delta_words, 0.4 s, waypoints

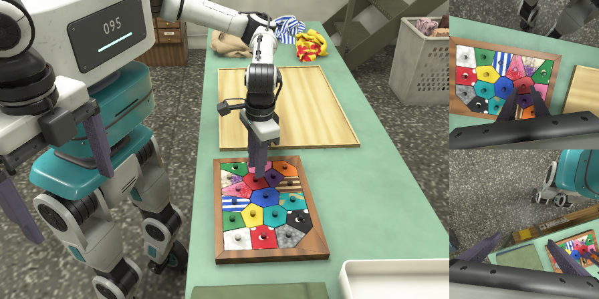R -229 377 347, 0 100 0, 46 0 89, 128. L 71 617 669, 0 100 0, -34 0 94, 32. Base. Camera 687, -1 64 77, 100 2 0

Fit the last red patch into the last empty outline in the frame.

R right 0 L right 13 up 64 away 50 tipaway 0 open 38 B500500500
